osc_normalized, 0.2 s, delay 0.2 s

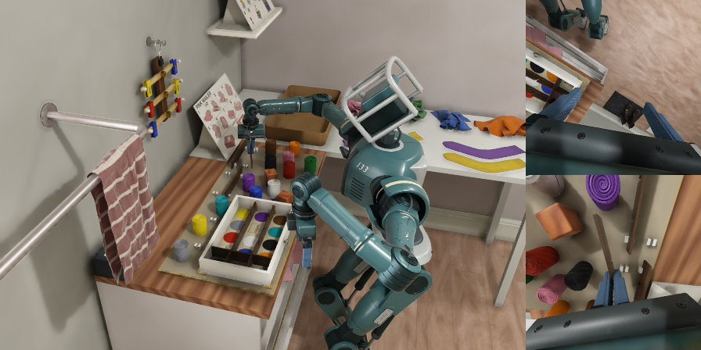R 438 -514 123, 1 -2 -100, 100 -2 1, 4. L 351 328 290, -1 -1 -100, 0 100 -1, 110. Base. Camera 561 1368 1210, -8 -84 -54, -100 9 0

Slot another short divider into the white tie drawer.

[0.004, 0.298, 0.026, -0.007, -0.006, 0.186, 1.00, 0.000, 0.000, 0.000, 0.000, 0.000, 0.000, -1.00, 0.000, 0.000, 0.000]
